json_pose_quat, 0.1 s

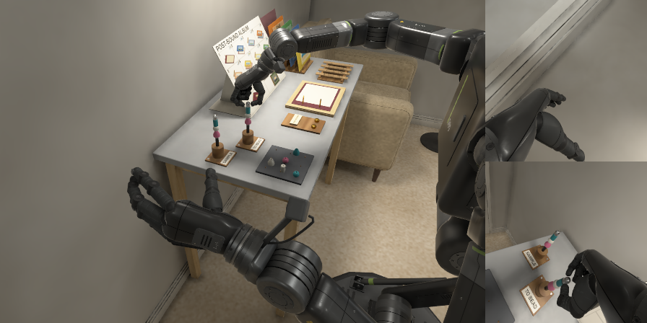R 603 -177 146, 0 -1 -100, 90 44 -1, 7, tips 17 31 106, 18 64 108, 6 43 74, -10 40 66, -21 39 60. L 475 362 336, 76 -65 5, -60 -73 -32, 96, tips 15 12 123, 21 -106 124, 4 -106 125, -13 -107 122, -28 -104 102. Base. Camera 221 640 662, 34 -69 -64, -90 -43 -2
{"right": {"position": [0.603, -0.177, 0.146], "rotation": [0.001, 0.530, 0.848, -0.005], "gripper": 0.007, "thumb": [0.017, 0.031, 0.106], "index": [0.018, 0.064, 0.108], "middle": [0.006, 0.043, 0.074], "ring": [-0.010, 0.040, 0.066], "little": [-0.021, 0.039, 0.060]}, "left": {"position": [0.475, 0.362, 0.336], "rotation": [0.136, 0.601, -0.341, 0.710], "gripper": 0.096, "thumb": [0.015, 0.012, 0.123], "index": [0.021, -0.106, 0.124], "middle": [0.004, -0.106, 0.125], "ring": [-0.013, -0.107, 0.122], "little": [-0.028, -0.104, 0.102]}, "base": [0.000, 0.000, 0.000]}

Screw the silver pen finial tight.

{"right": {"position": [0.605, -0.177, 0.146], "rotation": [-0.002, 0.381, 0.925, -0.002], "index": [0.018, 0.063, 0.108], "little": [-0.021, 0.039, 0.059]}}
